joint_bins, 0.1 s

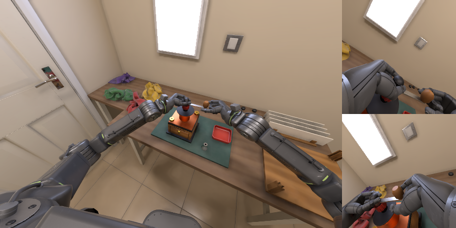R joints 43 49 -49 121 30 -39 113, 549 -68 229, 26 90 -36, 96 -28 0, 20, tips 12 18 105, 12 64 106, 5 36 62, -8 34 56, -18 33 50. L joints 41 35 -46 109 35 -32 101, 576 5 227, 17 -96 -22, -98 -17 0, 2, tips 13 -29 103, 14 -45 103, 5 -41 54, -8 -34 48, -18 -34 43. Torso joints 699. Base. Camera 135 14 572, 70 13 -70, 18 -98 0

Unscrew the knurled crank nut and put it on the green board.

128 128 128 128 128 128 128 51 128 128 128 128 128 128 128 128 128 128 128 128 128 128 128 121 119 133 133 106 114 136 0 128 128 128 128 127 129 128 128 128 128 128 128 128 127 128 128 128 128 128
